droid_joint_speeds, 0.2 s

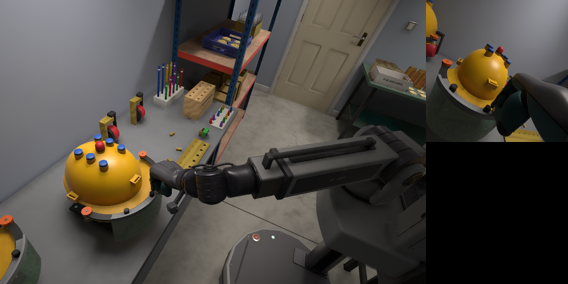R joints -38 84 41 -52 -57 79, 626 294 200, 33 -2 -94, 89 -33 32, 0, tips 21 44 80, 19 46 118, 6 36 87, -9 32 78, -20 32 71. Torso joints 688. Base. Camera 395 671 782, 18 -74 -65, -91 -38 18

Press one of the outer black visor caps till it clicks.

[0.24, 0.04, -0.043, 0.10, 0.16, -0.22, 1.00, 0.000, 0.000, 0.000, -0.005, 0.018, 0.007, 0.000, 0.000, 0.000, 0.000, 0.000, 0.000, 0.000, 0.000, 0.000, 0.002, 0.000, 0.000, 0.00]
